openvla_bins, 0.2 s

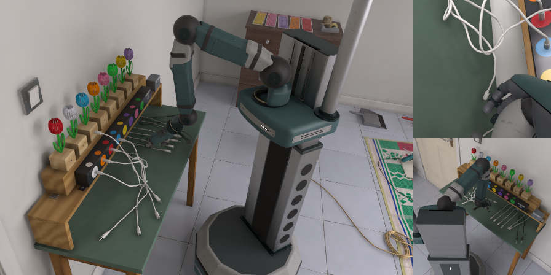R -222 39 1574, -23 41 88, -92 21 -34, 19, tips 17 23 107, 17 71 108, 7 44 74. Base. Camera 1040, 7 -80 -59

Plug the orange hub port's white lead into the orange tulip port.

94 142 142 125 128 134 50 128 128 128 128 128 128 128 128 128 128 128 128
